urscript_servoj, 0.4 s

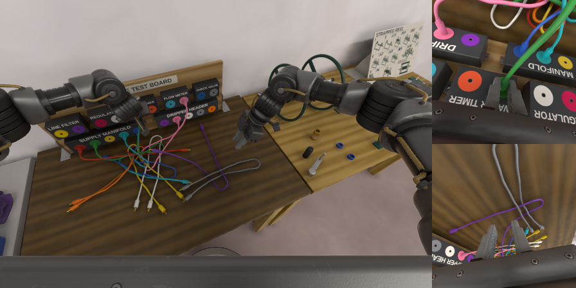R joints 78 23 -93 81 -62 7 47, 552 -84 139, -8 41 -91, -98 -17 0, 28. L joints 77 36 -93 89 -65 -48 157, 668 324 169, 58 25 -77, -39 92 0, 14. Torso joints 858. Base. Head 0 54. Camera 124 0 723, 58 0 -81, 0 -100 0
servoj([1.3582, 0.3983, -1.6293, 1.4157, -1.0824, 0.1246, 0.8272]) # right
rq_move(190) # right
servoj([1.3505, 0.6368, -1.6167, 1.5543, -1.1419, -0.8305, 2.7469]) # left
rq_move(223) # left
set_torso([0.858])
set_base([0.000, 0.000, 0.0000])
set_head([-0.0012, 0.9476])

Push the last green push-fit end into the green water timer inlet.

servoj([1.3745, 0.4048, -1.6190, 1.4344, -1.0990, 0.1297, 0.8429]) # right
servoj([1.3492, 0.6377, -1.6161, 1.5628, -1.1441, -0.8388, 2.7530]) # left
rq_move(190) # left
